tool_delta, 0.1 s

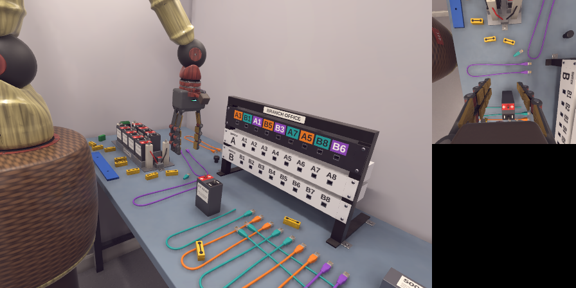R -73 270 739, -1 100 1, 78 0 62, 64. Base. Camera 440, 3 33 94, 100 -9 0

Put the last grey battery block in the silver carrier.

R440507498499498501500 B500500500
